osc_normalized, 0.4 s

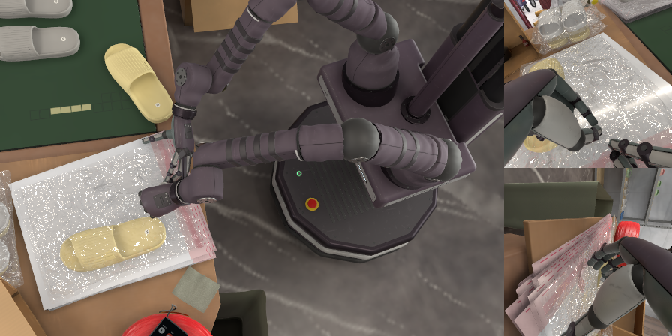R 725 -88 793, 76 11 -64, -22 97 -10, 112, tips 15 -21 139, 19 105 141, 4 106 141, -13 106 136, -28 108 120. L 769 2 812, -1 -31 -95, -100 0 1, 0, tips 15 -32 141, 15 -46 142, 7 -37 67, -9 -36 58, -23 -35 53. Camera 900 505 2547, -22 -26 -94, -93 36 11

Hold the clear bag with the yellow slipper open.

[0.000, 0.000, 0.000, 0.000, 0.000, 0.000, -0.97, 0.000, 0.000, 0.000, 0.013, 0.003, -0.001, 0.000, 0.000, 0.000, 0.000, 0.000, 0.000, 0.000, 0.000, 0.000, -0.008, 0.002, 0.033, 0.000, 0.000, 0.000, 1.00, 0.000, 0.000, 0.000, 0.000, 0.000, 0.000, 0.000, 0.004, 0.013, 0.000, 0.003, 0.013, 0.000, 0.004, 0.007]
